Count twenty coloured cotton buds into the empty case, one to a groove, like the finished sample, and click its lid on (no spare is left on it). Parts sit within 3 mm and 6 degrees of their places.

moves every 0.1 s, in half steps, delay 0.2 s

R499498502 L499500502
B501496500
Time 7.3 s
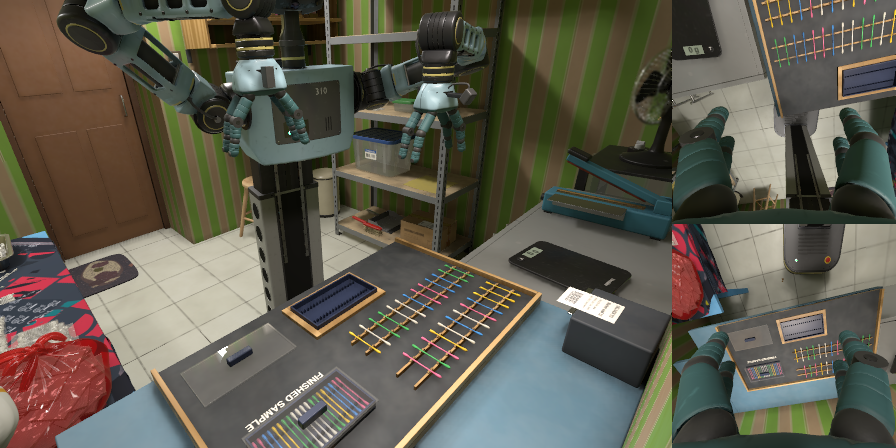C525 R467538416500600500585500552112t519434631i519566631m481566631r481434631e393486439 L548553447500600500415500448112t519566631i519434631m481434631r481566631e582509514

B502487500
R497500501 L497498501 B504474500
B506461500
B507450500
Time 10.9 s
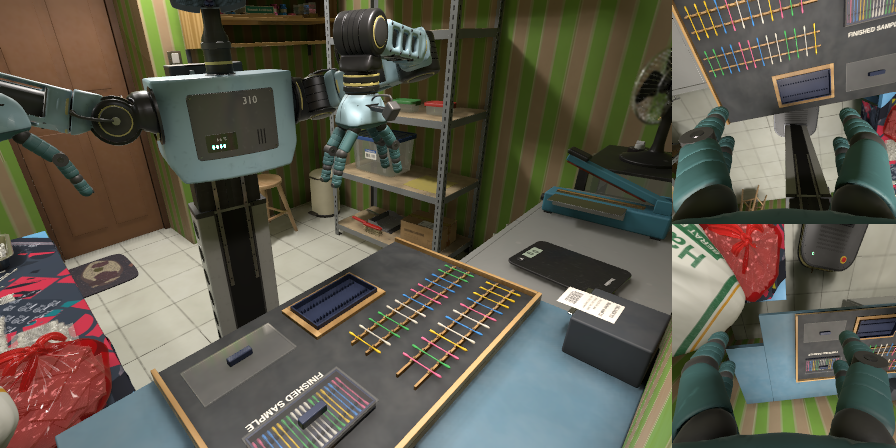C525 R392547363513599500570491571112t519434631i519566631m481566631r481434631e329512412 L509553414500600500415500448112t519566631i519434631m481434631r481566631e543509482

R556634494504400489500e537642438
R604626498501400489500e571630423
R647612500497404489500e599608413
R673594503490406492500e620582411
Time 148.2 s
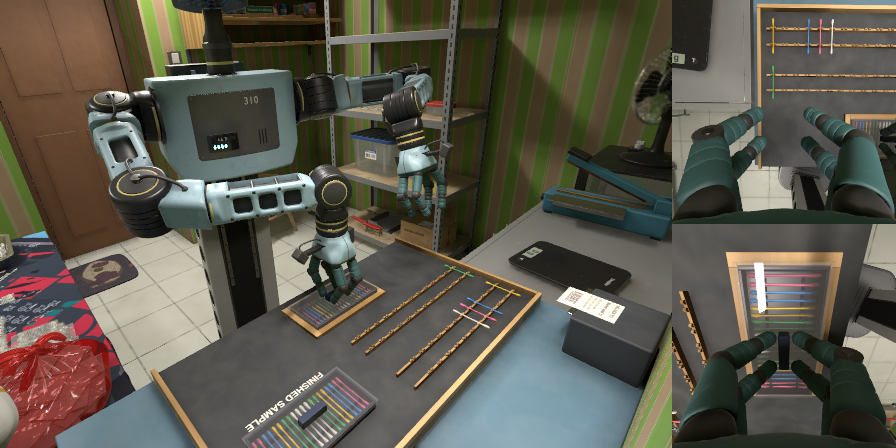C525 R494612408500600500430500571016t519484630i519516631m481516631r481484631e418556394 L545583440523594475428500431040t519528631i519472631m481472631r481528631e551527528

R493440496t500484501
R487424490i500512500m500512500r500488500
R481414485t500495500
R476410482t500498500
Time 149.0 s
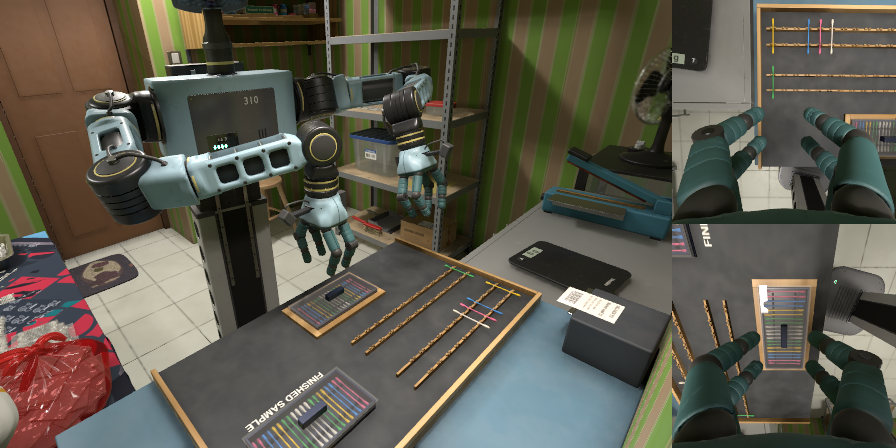C525 R490590404501600500430500572049t519468631i519533631m481533631r481467631e416548390 L545583440523594475428500431040t519528631i519472631m481472631r481528631e551527528

hold
R496496500
hold
hold
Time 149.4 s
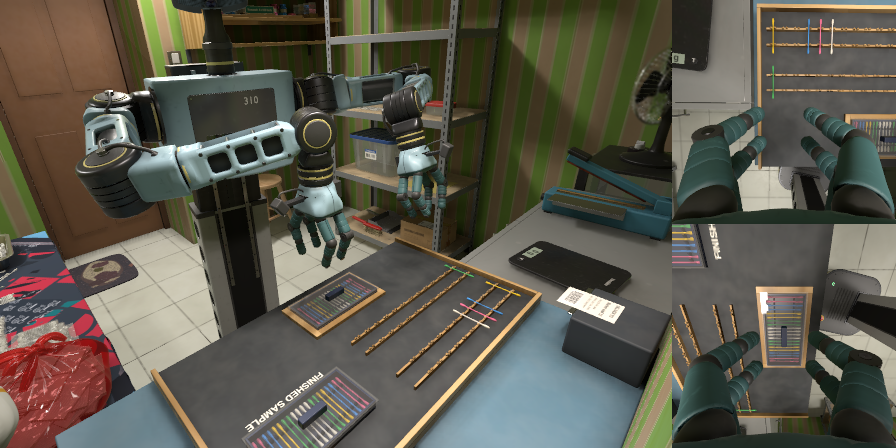C525 R488586402500600500430500571049t519467631i519533631m481533631r481467631e414544388 L545583440523594475428500431040t519528631i519472631m481472631r481528631e551527528

hold
hold
hold
hold
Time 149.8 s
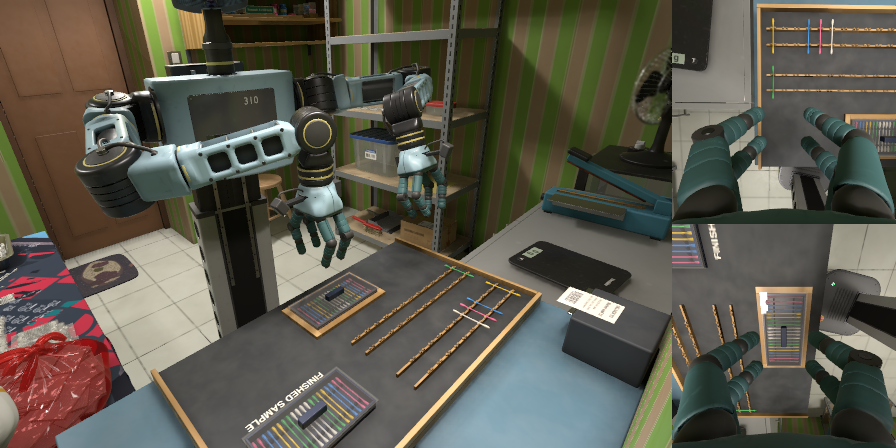C525 R488586402500600500430500571049t519467631i519533631m481533631r481467631e414544388 L545583440523594475428500431040t519528631i519472631m481472631r481528631e551527528

hold
hold
hold
hold
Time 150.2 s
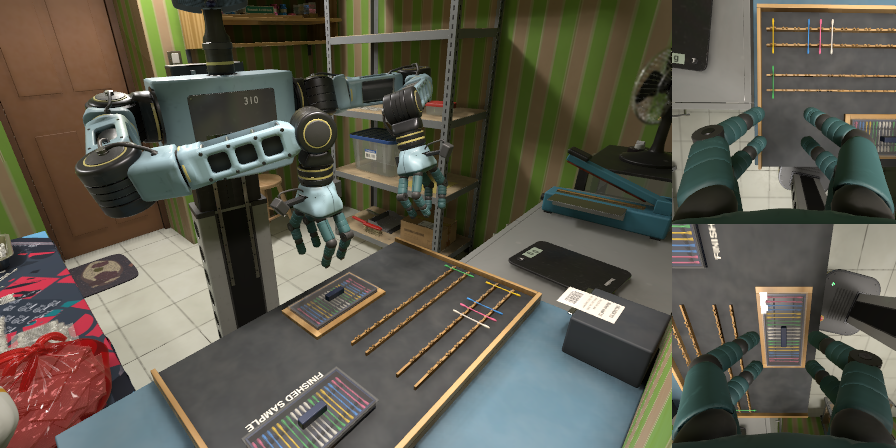C525 R488586402500600500430500571049t519467631i519533631m481533631r481467631e414544388 L545583440523594475428500431040t519528631i519472631m481472631r481528631e551527528

done
